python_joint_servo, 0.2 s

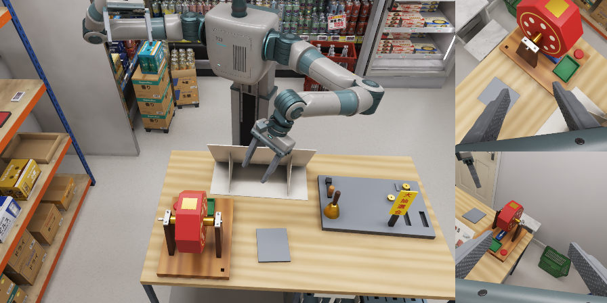R joints 91 53 -29 128 -86 90 23, 510 -197 611, 65 56 -51, 72 -66 20, 128. L joints 97 61 -78 97 -83 85 22, 660 370 360, 30 -25 -92, -28 -95 16, 72. Torso joints 807. Base. Camera 1337 666 1216, -60 -35 -72, -48 88 -3
right.servo_j([1.587, 0.925, -0.507, 2.241, -1.504, 1.562, 0.409])
right.gripper.move(0.128)
left.servo_j([1.690, 1.066, -1.360, 1.687, -1.455, 1.478, 0.388])
left.gripper.move(0.072)
torso.move(0.807)
base.move(0.000, 0.000, 0.000)

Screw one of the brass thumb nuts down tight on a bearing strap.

right.servo_j([1.588, 0.925, -0.508, 2.241, -1.504, 1.563, 0.410])
left.servo_j([1.660, 1.204, -1.368, 1.799, -1.474, 1.469, 0.566])
left.gripper.move(0.062)
